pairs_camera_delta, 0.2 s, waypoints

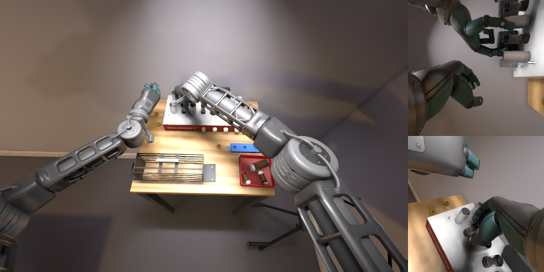R -92 -136 718, -4 47 88, -47 -79 40, 39, tips 15 19 124, 24 74 125, 6 74 125, -10 40 65. L -229 -175 666, -41 -53 75, -69 71 13, 27, tips 14 -26 124, 23 -68 125, 7 -68 125, -10 -40 66. Head 1 59. Camera 649, 0 -51 -86

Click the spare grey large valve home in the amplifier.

R: position x=+1 y=-10 z=-17 rotation rx=+0.2 ry=-0.2 rz=-0.4 grip=-1 thumb thumb_x=+0 thumb_y=+0 thumb_z=+0 index index_x=+0 index_y=+0 index_z=+0 middle middle_x=+0 middle_y=+0 middle_z=+0 ring ring_x=-1 ring_y=+0 ring_z=+2 | L: position x=+0 y=+0 z=+0 grip=-1 thumb thumb_x=+0 thumb_y=+0 thumb_z=+0 index index_x=+0 index_y=+0 index_z=+0 middle middle_x=+0 middle_y=+1 middle_z=+0 ring ring_x=+0 ring_y=+0 ring_z=+0 | head pan=-0.1 tilt=-0.1
